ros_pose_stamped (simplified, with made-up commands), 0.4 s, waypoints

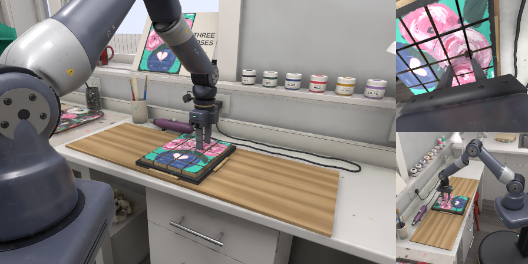R 511 -286 46, 1 0 -100, 87 -50 1, 44. Base. Camera -275 -266 381, 94 0 -35, 0 -100 1
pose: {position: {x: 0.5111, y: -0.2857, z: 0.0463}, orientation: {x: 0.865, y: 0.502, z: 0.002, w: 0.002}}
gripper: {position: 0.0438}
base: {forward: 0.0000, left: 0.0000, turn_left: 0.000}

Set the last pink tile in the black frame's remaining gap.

pose: {position: {x: 0.5113, y: -0.2863, z: 0.0464}, orientation: {x: 0.865, y: 0.502, z: 0.002, w: 0.002}}
gripper: {position: 0.0558}
